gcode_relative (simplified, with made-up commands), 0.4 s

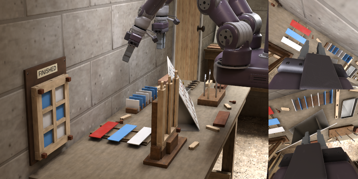R 500 -268 335, -1 0 -100, -2 -100 0, 27. L 569 25 322, 37 15 -92, 37 -93 0, 30. Base. Camera -161 1762 710, 35 -89 -27, -93 -37 1

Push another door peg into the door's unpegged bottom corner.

T1 G91 G1 X-0.5 Y-2.1 Z-0.3 A0.0 B-0.1 C0.0 S27.4
T2 G91 G1 X-0.6 Y-2.0 Z0.3 A0.0 B-0.1 C0.0 S30.0
M100 (base) 14.4 0.7 0.0
